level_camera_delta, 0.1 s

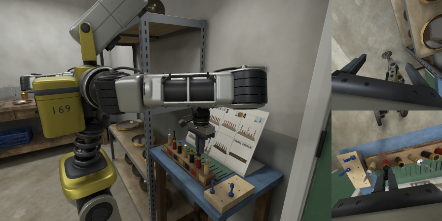R 141 360 637, 0 100 1, -51 0 86, 9. L -455 339 1020, 0 100 0, 100 0 -8, 110. Base. Camera 482, 0 28 96, 100 2 0

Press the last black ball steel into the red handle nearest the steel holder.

R500512498500500500491 L501500500500500500500 B500500500
